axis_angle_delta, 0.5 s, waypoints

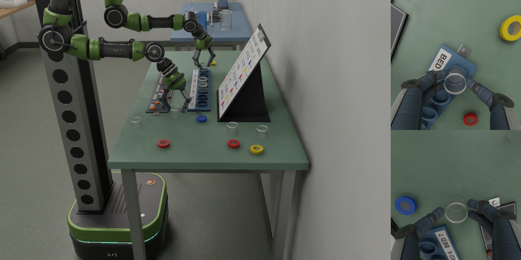R 354 -203 38, 0 0 -100, -98 21 0, 43, tips 0 -31 145, 12 30 146, -12 30 147. L 454 282 49, 0 0 -100, 88 47 0, 31, tips 0 25 145, 12 -23 147, -12 -23 147. Base. Camera 500 -1462 655, -5 87 -49, 100 4 -2

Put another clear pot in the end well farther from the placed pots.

right position: 0.0 0.0 0.0; gripper: 4.4; thumb: 0.0 0.0 0.0; index: 0.0 0.0 0.0; middle: 0.0 0.1 0.0
left position: 0.0 0.0 0.0; rotation: 0.99 -0.15 -0.07 0.1; gripper: 10.5; thumb: 0.0 4.3 0.3; index: 0.0 -4.0 0.3; middle: 0.0 -4.0 0.3
base: 0.0 0.0 0.0
